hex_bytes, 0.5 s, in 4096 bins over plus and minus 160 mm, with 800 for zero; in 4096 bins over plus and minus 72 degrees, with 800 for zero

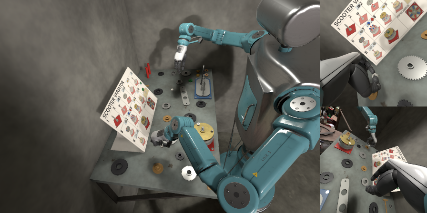R 61 534 864, 0 100 0, -57 0 -82, 10, tips 15 29 125, 15 65 126, 6 43 74. L -74 678 438, -1 100 0, 97 1 -26, 4, tips 18 -32 107, 18 -58 109, 6 -45 63. Base. Camera 757, -8 69 72, 99 12 0

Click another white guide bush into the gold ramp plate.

800800800800800800E56800800800800800800800800800A72C476D48067FCBE4FFF800800800800800800800800800800800800
